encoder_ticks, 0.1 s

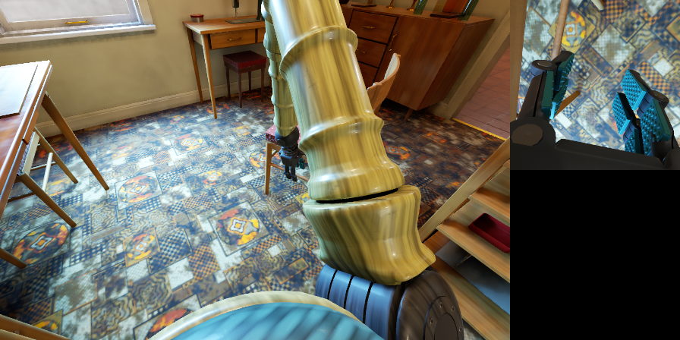R joints 135 17 -31 118 -46 -9 -2, 522 -629 444, -4 -33 -94, -25 92 -31, 58. Torso joints 233. Base. Head -40 43. Camera 114 -54 1087, 56 -47 -68, -64 -77 0
3586,2243,1696,3390,1525,1940,2027,58,233,0,0,2048,1592,2537

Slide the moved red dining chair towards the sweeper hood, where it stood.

3527,2238,1667,3363,1524,1992,2038,58,233,0,0,2048,1592,2537
